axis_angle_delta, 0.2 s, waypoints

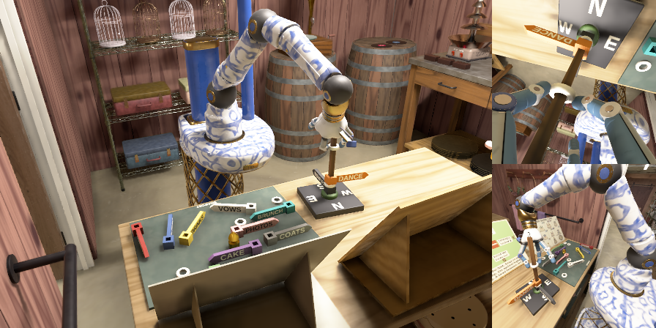R 453 204 213, -45 23 -86, -41 -91 -3, 72, tips 0 -43 147, 2 4 145, -73 42 146. Base. Camera 1335 -412 731, -82 32 -48, 38 92 -4

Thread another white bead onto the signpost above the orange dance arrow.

position: 0.0 0.0 -8.0; rotation: 0.84 -0.53 -0.13 1.6; gripper: 5.7; thumb: 0.0 0.4 -0.1; index: 0.0 -0.4 -0.2; middle: 0.0 0.0 0.0
base: 0.1 0.0 0.0
